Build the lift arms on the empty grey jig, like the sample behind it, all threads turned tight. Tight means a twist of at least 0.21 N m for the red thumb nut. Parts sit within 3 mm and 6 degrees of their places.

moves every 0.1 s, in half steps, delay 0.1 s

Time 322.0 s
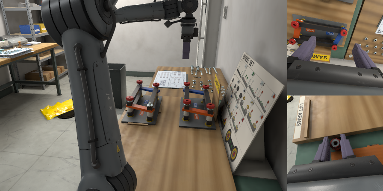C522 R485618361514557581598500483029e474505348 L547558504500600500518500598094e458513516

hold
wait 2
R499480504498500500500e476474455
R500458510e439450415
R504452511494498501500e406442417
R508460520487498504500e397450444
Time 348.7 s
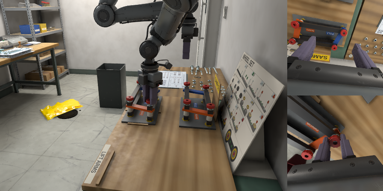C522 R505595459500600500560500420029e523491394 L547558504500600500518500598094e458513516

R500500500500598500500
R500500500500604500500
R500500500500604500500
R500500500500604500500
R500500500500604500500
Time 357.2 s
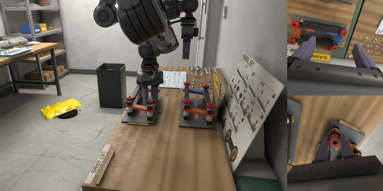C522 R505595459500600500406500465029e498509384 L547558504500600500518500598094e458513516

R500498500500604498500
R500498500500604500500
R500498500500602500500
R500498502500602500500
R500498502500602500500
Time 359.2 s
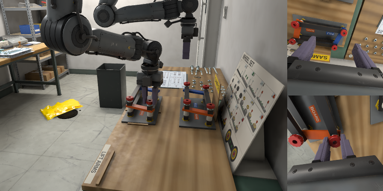C522 R505596459500600500594500466029e453517391 L547558504500600500518500598094e458513516

R502500502500440500500e516500481
R500500500500412502500
R500500498500402500500
R500500500500398500500
R500500500500396502500
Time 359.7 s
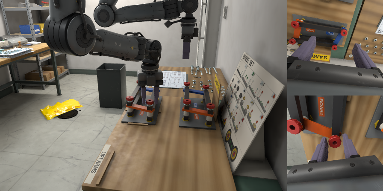C522 R505595459501600500598500518039e457517386 L547558504500600500518500598094e458513516

R502500500500398502500
R500500500500398500500
R498500500502398500500
R500500500500400502500e532500494
R500500500500400502500
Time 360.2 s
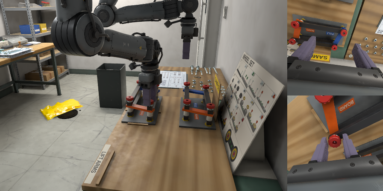C522 R505595459501600500539500592039e463517383 L547558504500600500518500598094e458513516

R502500500500398502500
R498500500500398502500
R500500500500398500500
R502500502500398500500e557490501
R502500502500398502500
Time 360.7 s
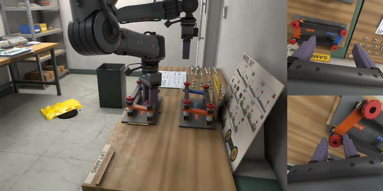C522 R505596459501600500446500584039e473516382 L547558504500600500518500598094e458513516

R502500500500400502500
R498500500500400502500
R498500500500398500500e570478505
R500500500500398500500
R502500500500400502500
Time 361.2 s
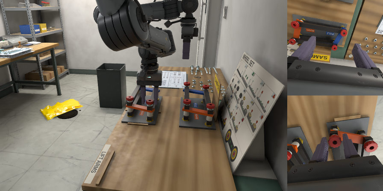C522 R505595459501600500400501502039e491512383 L547558504500600500518500598094e458513516

R500500500500400502500
R500500500500398500500
R500500500500398500500
R500500500500398500500
R500500500500398500500
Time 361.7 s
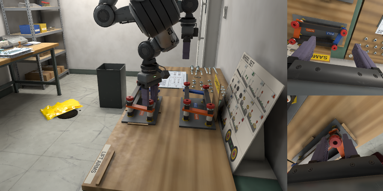C522 R505596459500600500442500418039e508504386 L547558504500600500518500598094e458513516

R500500500500398502500
R500500502500398502500
R500498502500398500500
R500498500500404500482
R500500498500428500500
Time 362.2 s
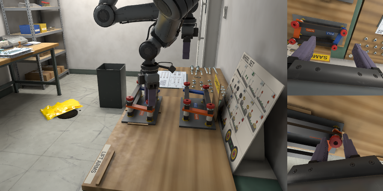C522 R505596459500600500535500406039e520494392 L547558504500600500518500598094e458513516

R500500500500456500500
R500500500500480500500
hold
R500500500
hold
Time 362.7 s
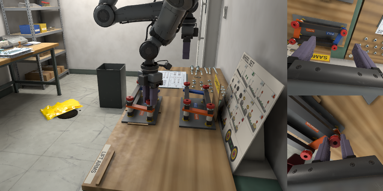C522 R505596459500600500568500426029e524490395 L547558504500600500518500598094e458513516

hold
R500500500500500500490
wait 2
R500500502500534500500
R500500502500570500500e481522484
R500500502500588500500
R500500502500596500500
R500500502502602500500
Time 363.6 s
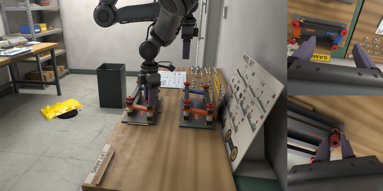C522 R505596459500600499531499405029e520494393 L547558504500600500518500598094e458513516

R500500502502604500500
R500500502500602500500
R500500502500602500500
R500500502502602500500
R500500502502602498500
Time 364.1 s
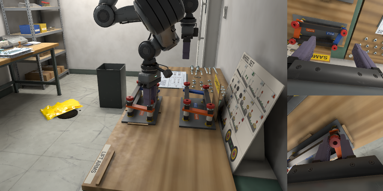C522 R505596459500600499439499421029e507504386 L547558504500600500518500598094e458513516

R500500502502602498500
R500500502500602500500
R501500504500604500500
R502500502500602498500
R502500502502602498500
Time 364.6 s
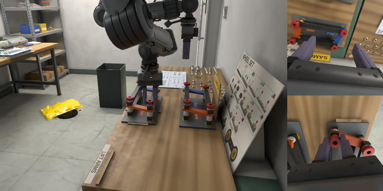C522 R505596459500600499400500507029e490512384 L547558504500600500518500598094e458513516

R502500502502602498500e442514493
R502500502500602498500
R502500502500602500500
R502500502502602498500
R502500500500602498500
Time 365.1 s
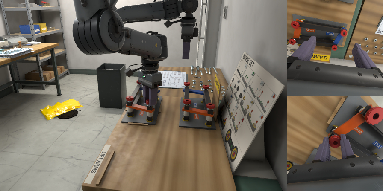C522 R505596459500600499450501587029e473516383 L547558504500600500518500598094e458513516

R500500500500602500500
R500500500500602500500
R500500500500600498500
R500500502500602500500
R502500502502602500500e478500508
